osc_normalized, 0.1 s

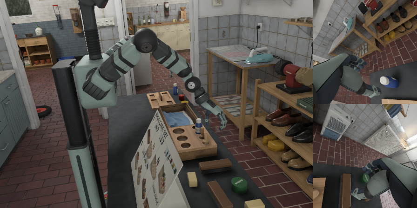R 558 -306 200, -1 0 -100, 77 -64 -1, 54, tips 13 6 104, 18 73 106, 3 73 106, -11 73 102. L 535 612 166, 0 0 -100, -82 -57 0, 66, tips 12 0 105, 18 -78 105, 4 -78 105, -11 -78 102. Base. Camera 251 -1259 728, 6 92 -39, 99 -10 -8

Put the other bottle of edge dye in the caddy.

[0.000, 0.000, 0.000, 0.000, 0.000, 0.000, -0.35, 0.000, 0.000, 0.000, 0.000, 0.000, 0.000, 0.000, 0.000, 0.000, 0.000, 0.000, 0.000, 0.000, 0.002, -0.022, 0.000, 0.000, 0.000, -0.63, 0.000, 0.000, 0.000, 0.000, 0.000, 0.000, 0.000, 0.000, 0.000, 0.000, 0.000, 0.000, 0.000, 0.000, 0.000]
